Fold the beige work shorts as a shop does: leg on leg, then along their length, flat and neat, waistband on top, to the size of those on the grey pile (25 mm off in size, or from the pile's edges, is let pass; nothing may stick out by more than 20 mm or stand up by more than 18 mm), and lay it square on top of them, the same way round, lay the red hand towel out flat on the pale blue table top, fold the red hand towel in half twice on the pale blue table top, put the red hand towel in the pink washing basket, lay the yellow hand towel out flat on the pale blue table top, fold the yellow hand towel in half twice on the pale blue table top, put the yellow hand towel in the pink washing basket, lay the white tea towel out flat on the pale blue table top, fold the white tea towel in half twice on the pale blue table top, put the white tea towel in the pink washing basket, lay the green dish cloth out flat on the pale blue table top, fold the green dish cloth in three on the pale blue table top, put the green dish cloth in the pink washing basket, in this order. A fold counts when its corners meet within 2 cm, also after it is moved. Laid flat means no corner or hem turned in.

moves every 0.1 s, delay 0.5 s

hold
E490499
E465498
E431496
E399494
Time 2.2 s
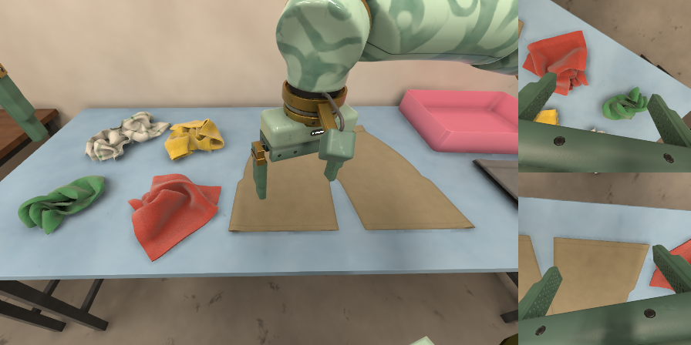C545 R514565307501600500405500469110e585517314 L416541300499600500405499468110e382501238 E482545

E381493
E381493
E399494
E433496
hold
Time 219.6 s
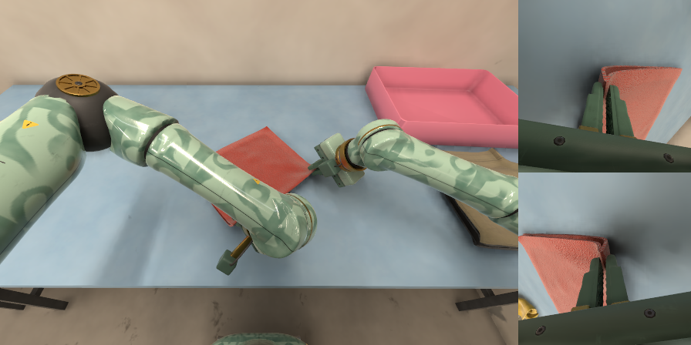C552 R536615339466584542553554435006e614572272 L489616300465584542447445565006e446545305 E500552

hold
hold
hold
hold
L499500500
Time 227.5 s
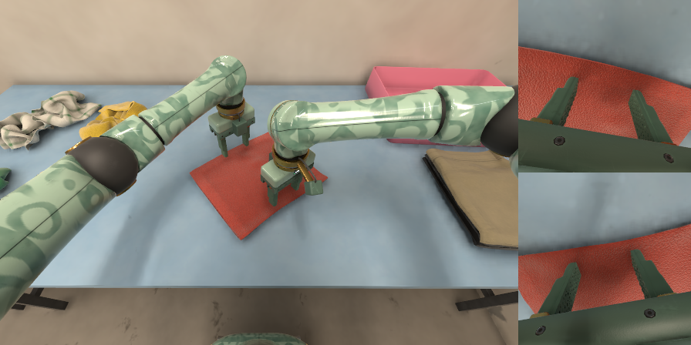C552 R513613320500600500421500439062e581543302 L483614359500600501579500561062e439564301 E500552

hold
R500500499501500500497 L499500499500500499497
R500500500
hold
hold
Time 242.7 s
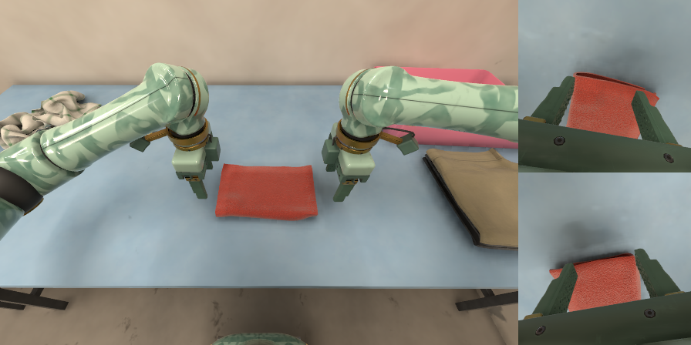C552 R541599320500600500499500400070e607541290 L468600321500600500501500600070e404565292 E500552

hold
L498503502500500497503
L496506504500500493509
L494510507500500488500
L492513510500500485506
L491515511500500484500
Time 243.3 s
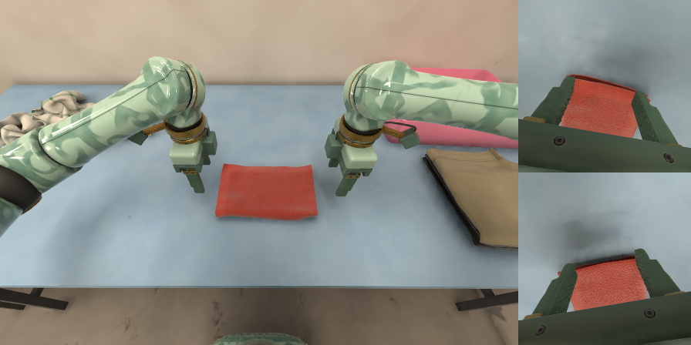C552 R542599321500600500499500400070e607541290 L468600323500600500501500600070e404565292 E500552

L491515511500500484506
L491514510500500484500
L491513510500500484506e501525479
L492513511501499484500
L492513510501499484503
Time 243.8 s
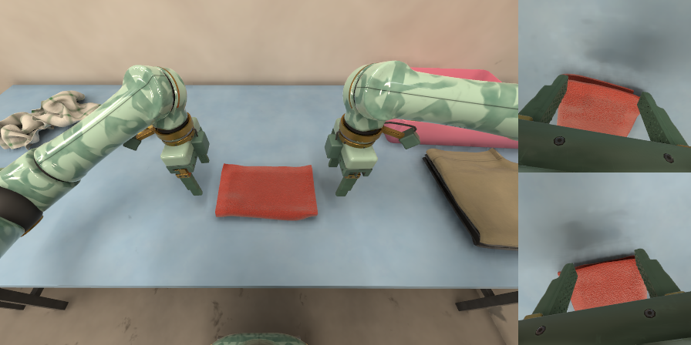C552 R542599321500600500499500400070e607541290 L465605326519598499501500600085e401577283 E500552

L493510508500500487500
L495507506500500491500
L498503503501500495500
hold
hold
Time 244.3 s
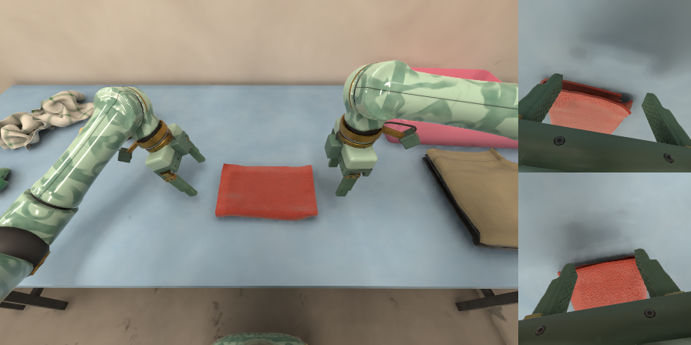C552 R542599321500600500499500400070e607541289 L460612333547588500501500600100e401589273 E500552

hold
L501498502500501502500
L502497505501503505500
L503495508503506507500
L504494510504507509500
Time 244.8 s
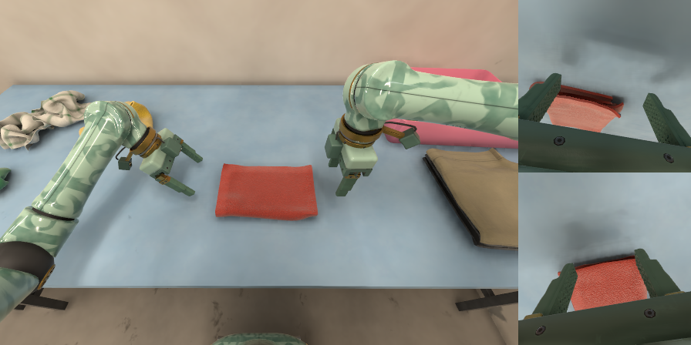C552 R542598321500600500499500400070e607541290 L458615335557582500501499600100e401591271 E500552

L505493511504508510500
L505493512504508510500
L504492512504508510500
L504492511504507510500
L504494509503506508500
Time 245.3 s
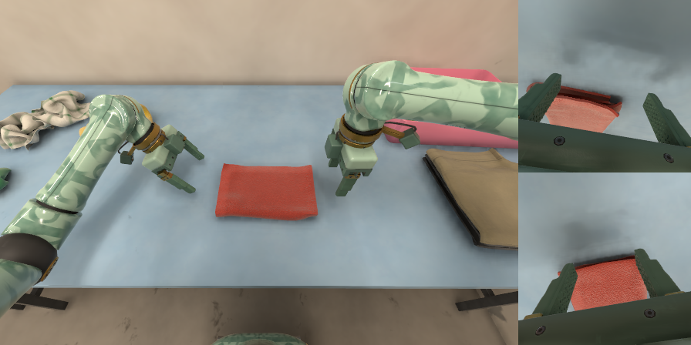C552 R542599321500600500499500400070e607541290 L459613338551586499507497600100e404588276 E500552

L503496506502505506500
L501497503
hold
hold
hold
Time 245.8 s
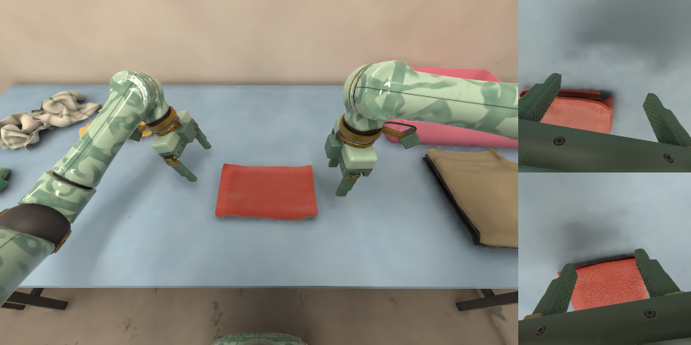C552 R542599321500600500499500400070e607541290 L462610344534594499522493597100e409581285 E500552

R498499497499500500497 L503496494500498501495
R496500495 L505492487500497503485
R493501491500500500495 L507488480499495505500
R491502489500500500490 L510487475499493507490e492491502
R489502488 L511488472499492507500e493490503
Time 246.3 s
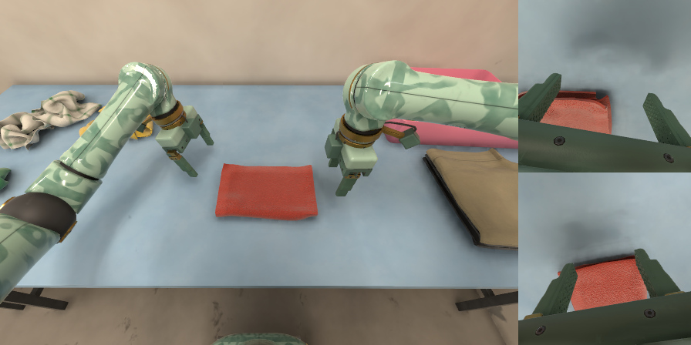C552 R542599321500600500499500400070e607541290 L462609345531595499526493596100e410580287 E500552

R488503488500501500495 L512490472498492507489e494488504
R487504488 L512493473498492507500
R487504488500500500496 L513495473498493507492
R487505488 L514498473498494506500
R486505488500500500497 L514500474499495506494
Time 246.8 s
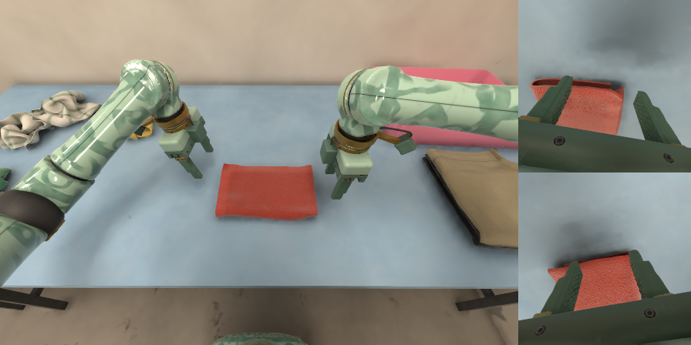C552 R538599317500600499499499400057e605541291 L466604334521598501516495599075e406577287 E500552

R485506488 L515504475499497505500
R484508488500500500496 L516507475499499505494
R484509488 L516510475500499504500e513503505
R484509488 L516513476500498504496e514506503
R486508490 L514513481500499503500e513506503
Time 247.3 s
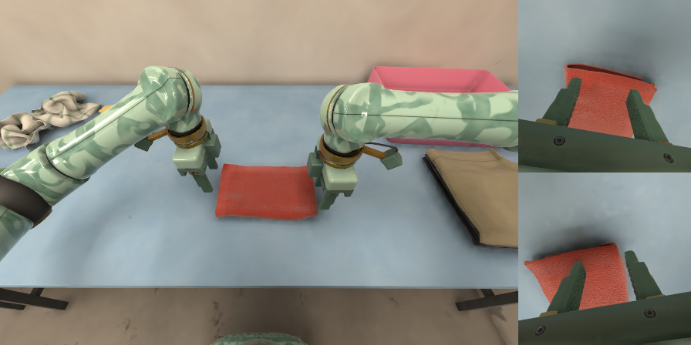C552 R532602312500600499498499400045e602541293 L473602322511599501505499600050e405571290 E500552

R490506493 L510509487500499503500e510503502
R494503496 L505505492e506502501
R498500499
hold
hold
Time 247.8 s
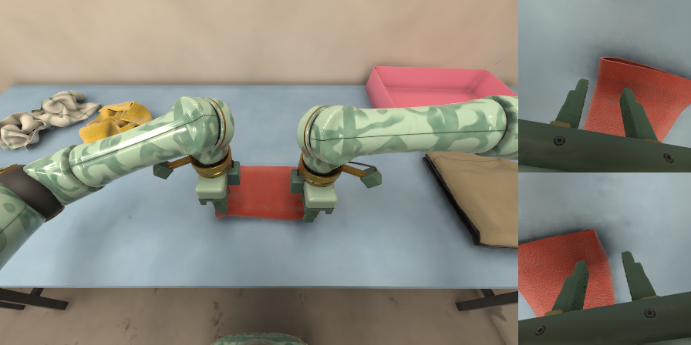C552 R523607305500600499498499400041e594544297 L481608308501600501501499600040e411571293 E500552

R500502499 L500502499
R500504499 L500504499
R500507499501499500500 L500507500
R500508500 L500508500
R500509500 L500509499500501500500
